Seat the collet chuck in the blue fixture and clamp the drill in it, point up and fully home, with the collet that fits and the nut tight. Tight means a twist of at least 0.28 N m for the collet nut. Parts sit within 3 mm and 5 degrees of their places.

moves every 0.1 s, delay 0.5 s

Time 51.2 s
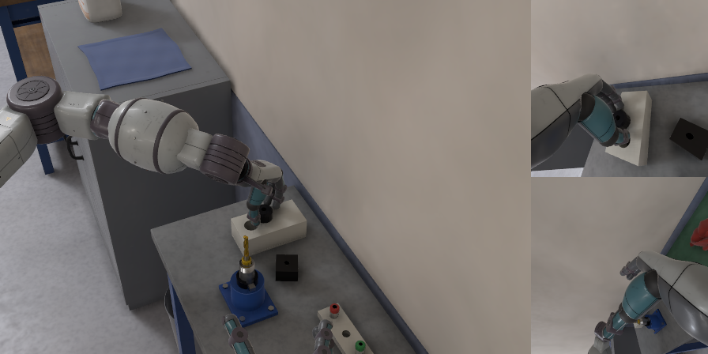C541 R503690384490482598592535516119t521486652i530630654m506630655e441759245 L498761517499600499447499415047t522477653i534410655m509408654e375704537

Lt499500500i500507500m500501500
Lt500496499i499503499m500502499
Lt501488497i499506498m500505498
L500502500t502480495i498508497m499508497
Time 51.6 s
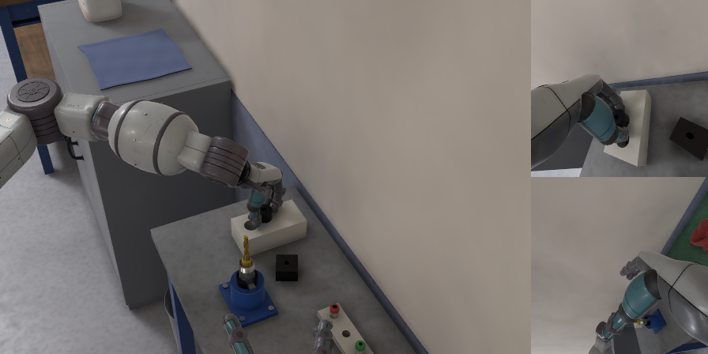C541 R503690384490482598592535516119t521486652i530630654m506630655e441759245 L498762517500600500447500415037t522472653i534415655m509414655e375704537

Li499509497
Lt501481496i499511497m500509497
hold
hold
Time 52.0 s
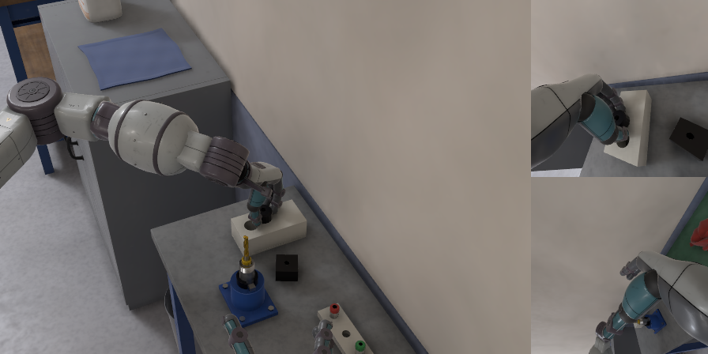C541 R503690384490482598592535516119t521486652i530630654m506630655e441759245 L498762517500600500447500415034t521472653i534418655m509416654e375704537

Re503504501 L500493500
L500484499500499500500
L500472498500496500500
L499461494500493500500
